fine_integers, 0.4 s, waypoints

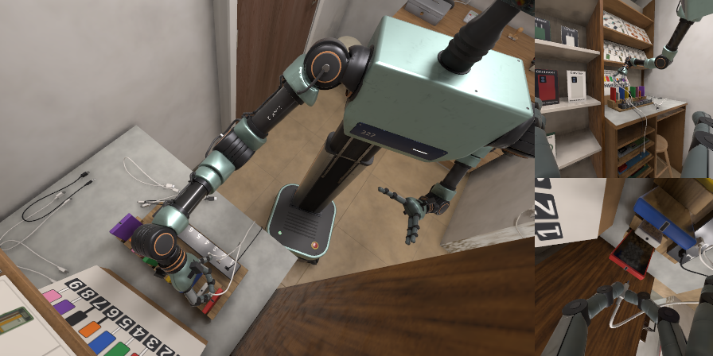R 600 -332 1084, 26 55 -79, -89 -19 -42, 46, tips 0 -9 145, 12 103 129, -12 6 144. L 165 169 1046, 56 -80 20, -81 -58 -5, 126, tips 0 96 132, 12 -103 128, -12 -103 128. Base. Camera 589 -260 1848, -44 -3 -90, -31 94 12
60018,-33183,108412,-20233,14539,1583,4619,0,-862,14476,1151,10332,12855,-1152,601,14375,16531,16907,104584,14397,-7951,18069,12610,0,9613,13241,1151,-10330,12797,-1151,-10330,12797,0,0,0

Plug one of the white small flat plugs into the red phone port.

61601,-32441,106252,-20403,14459,1612,3127,0,18,14113,1151,10300,12887,-1152,-654,13719,16557,16932,104625,14377,-7962,18083,12610,0,9604,13249,1152,-10338,12788,-1152,-10337,12788,-4,-7,0
